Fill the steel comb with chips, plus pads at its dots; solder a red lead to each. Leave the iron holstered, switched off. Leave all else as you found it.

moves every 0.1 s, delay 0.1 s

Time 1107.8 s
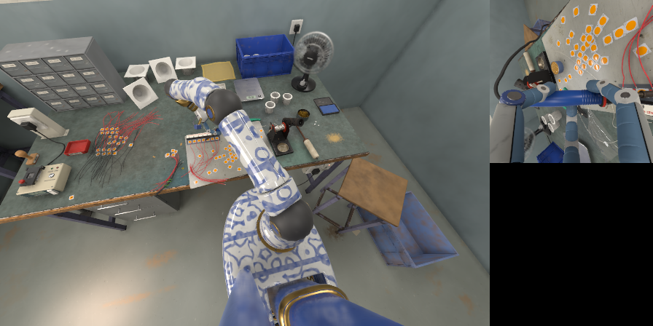C561 R475649381568572489446560559043t500464646i533515647m487508647e486578332

R501500500
R501501500
hold
R500501500
R500501500
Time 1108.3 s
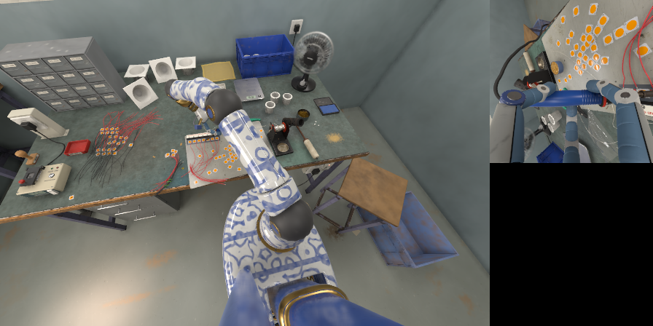C561 R475649381568572489446560559043t500464646i533515647m487508647e486578332

R500501500
hold
R500500500
hold
hold
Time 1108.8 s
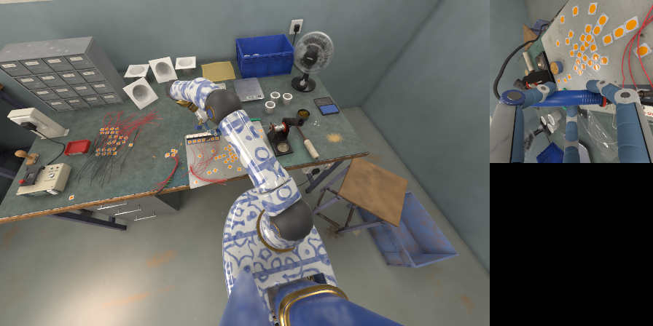C561 R475650381568572489446560559043t500464646i533515647m487508647e486578332

hold
hold
hold
R500500500
R500501500
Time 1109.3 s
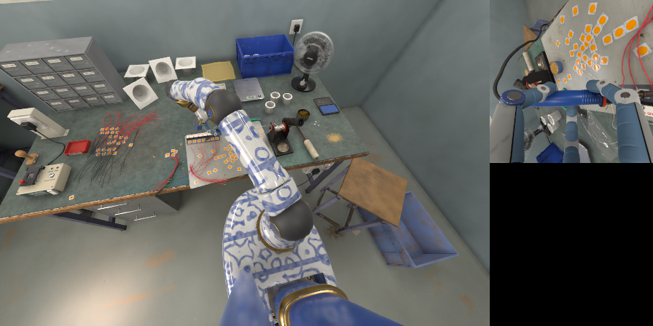C561 R475650381568572489446560559043t500464646i533515647m487508647e486578332

hold
hold
hold
hold
hold
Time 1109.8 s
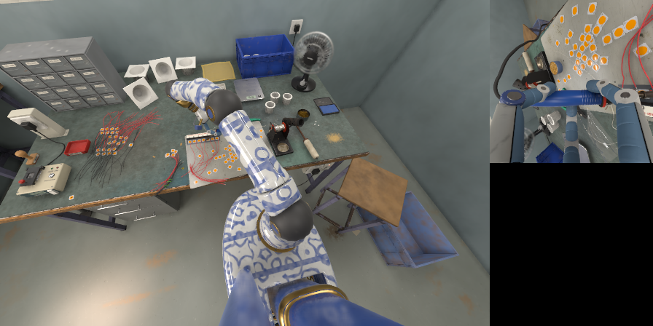C561 R475650381568573489446560559043t500464646i533515647m487508647e486578333

hold
hold
hold
hold
hold
